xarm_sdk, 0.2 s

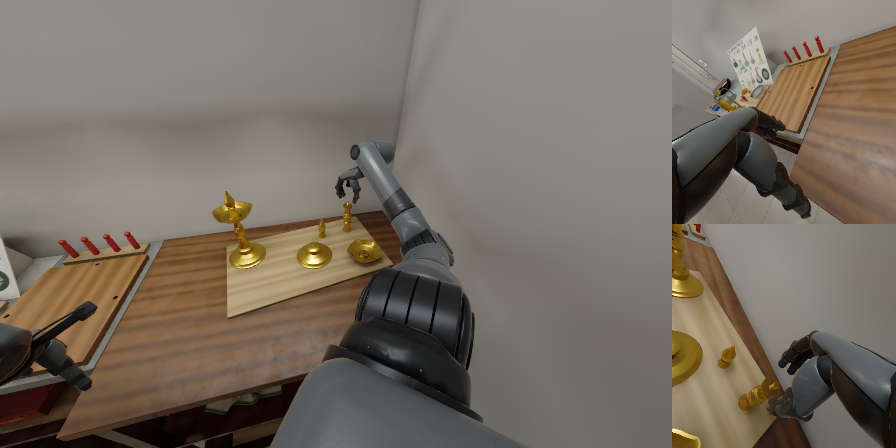R 358 -771 176, 1 0 -100, 95 -31 1, 46, tips 17 15 123, 26 78 124, 6 78 124, -13 40 66. L 606 -18 159, 0 0 -100, -100 0 0, 96, tips 17 13 122, 29 -106 123, 6 -107 125, -18 -107 121. Base. Head -65 38. Camera 87 -79 619, 33 -72 -61, -91 -42 0
right.set_servo_cartesian([358.0, -770.8, 175.6, 179.6, 0.1, 71.9])
right.set_gripper_position(406)
right.move_thumb(16.8, 15.4, 123.3)
right.move_index(26.4, 77.9, 124.4)
right.move_middle(5.6, 77.7, 124.3)
right.move_ring(-13.1, 40.3, 66.4)
left.set_servo_cartesian([605.6, -18.2, 159.1, 180.0, 0.0, -90.0])
left.set_gripper_position(850)
left.move_thumb(16.9, 12.6, 122.0)
left.move_index(29.1, -106.0, 123.5)
left.move_middle(5.6, -106.9, 124.6)
left.move_ring(-18.0, -107.0, 121.0)
base.move(0.0, 0.0, 0.0)
head.move(-65.0, 37.7)

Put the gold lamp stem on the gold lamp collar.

right.set_servo_cartesian([358.0, -770.9, 160.8, 179.7, 0.0, 71.9])
right.set_gripper_position(409)
right.move_thumb(17.0, 15.3, 123.3)
right.move_index(26.2, 78.4, 124.2)
right.move_middle(5.6, 77.9, 124.0)
right.move_ring(-13.1, 40.3, 66.3)
left.set_servo_cartesian([605.7, -18.1, 159.4, 180.0, 0.0, -90.0])
